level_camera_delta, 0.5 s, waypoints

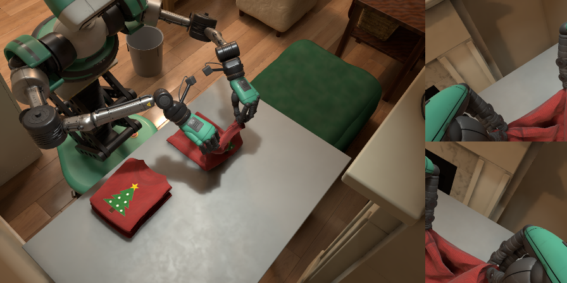R 49 1004 675, 28 96 6, 79 -20 -58, 0, tips 17 47 122, 21 58 127, 4 52 125, -12 48 122, -28 50 109. L 143 1005 772, -3 96 -29, -67 19 72, 0, tips 16 -39 125, 22 -51 126, 5 -51 126, -13 -47 122, -28 -49 110. Base. Camera 1952, 4 83 56, 100 -5 0

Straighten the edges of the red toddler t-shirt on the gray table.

R540497466504496506500t500510496i499486496m500497498r500500500l500500500 L541497464505504504500t505462480i496522489m500511494r500500500l500500500
